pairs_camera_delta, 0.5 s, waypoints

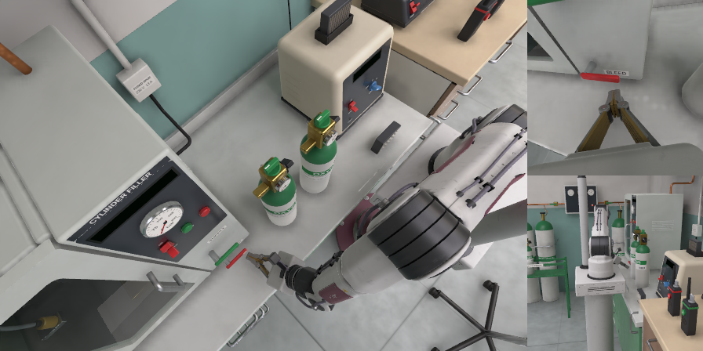R -36 261 844, -65 -5 76, 41 -86 30, 0. Camera 904, -12 -38 -92

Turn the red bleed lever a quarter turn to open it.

position x=-25 y=-21 z=-14 rotation rx=-0.2 ry=+0.0 rz=-0.2 grip=+1
